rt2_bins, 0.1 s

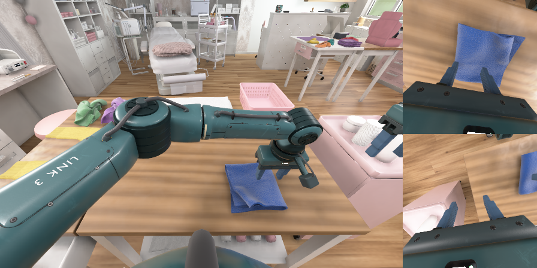R 391 -460 990, 0 0 -100, 1 100 0, 60. L 404 -203 873, 14 -1 -99, 0 100 -2, 52. Base. Head 0 40. Camera 114 0 1279, 77 0 -64, 0 -100 0

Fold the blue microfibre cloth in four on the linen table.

0 128 128 128 128 128 128 116 128 128 128 128 128 128 134 128 128 128 128 128
